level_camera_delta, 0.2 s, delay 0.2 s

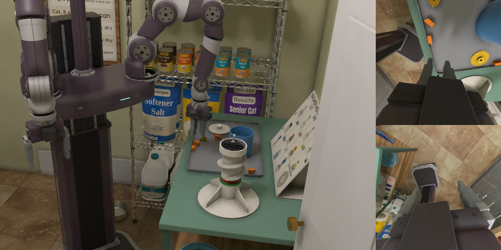R -386 695 1121, 0 100 0, -84 0 -55, 94. L 67 854 1596, -1 100 -1, 88 0 -47, 29. Base. Camera 968, 1 46 89, 100 -3 0

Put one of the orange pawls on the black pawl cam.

R500500501500500500500 L484543538501470500500 B500500500
